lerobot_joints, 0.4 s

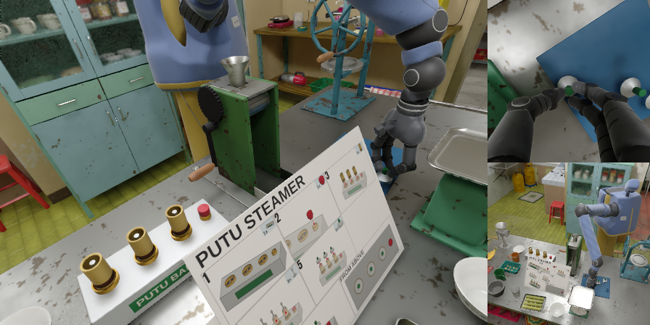R joints -46 130 8 92 -44 28 8, 705 -669 54, -5 4 -100, -42 91 5, 7, tips 0 -17 177, 15 15 178, -15 10 178. Torso joints 645. Base. Camera 470 -1295 529, -23 77 -59, 97 20 -11
{"j1.pos": -46.4, "j2.pos": 130.1, "j3.pos": 7.9, "j4.pos": 92.3, "j5.pos": -44.4, "j6.pos": 27.5, "j7.pos": 7.8, "grip.pos": 5, "thumb_x.pos": 0.0, "thumb_y.pos": -17.4, "thumb_z.pos": 176.7, "index_x.pos": 15.2, "index_y.pos": 15.1, "index_z.pos": 178.3, "middle_x.pos": -15.2, "middle_y.pos": 9.9, "middle_z.pos": 178.0, "t1.pos": 645.2, "forward.pos": 0.0, "left.pos": 0.0, "turn_left.pos": 0.0}

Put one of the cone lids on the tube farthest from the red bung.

{"j1.pos": -46.0, "j2.pos": 130.1, "j3.pos": 7.7, "j4.pos": 92.4, "j5.pos": -44.6, "j6.pos": 27.7, "j7.pos": 7.7, "grip.pos": 0, "thumb_x.pos": 0.0, "thumb_y.pos": -9.8, "thumb_z.pos": 173.8, "index_x.pos": 15.2, "index_y.pos": 8.4, "index_z.pos": 175.4, "middle_x.pos": -15.2, "middle_y.pos": 5.8, "middle_z.pos": 175.9, "t1.pos": 645.4, "forward.pos": 0.0, "left.pos": 0.0, "turn_left.pos": 0.0}
